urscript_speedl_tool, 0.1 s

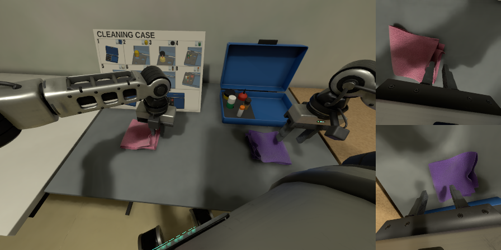R 328 354 243, -3 100 0, -100 -3 9, 55. L -109 389 292, -14 99 1, 99 14 -9, 20. Base. Head -23 50. Camera 1196, 0 77 64, 100 0 0

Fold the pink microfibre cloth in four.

speedl(in_tool([0.000, 0.000, 0.000, 0.00, 0.00, 0.00]), a=5) # right
rq_move(128) # right
speedl(in_tool([0.001, 0.053, -0.111, -0.39, 0.00, 0.00]), a=5) # left
rq_move(208) # left
set_base([0.000, 0.000, 0.00])
set_head([0.00, 0.00])
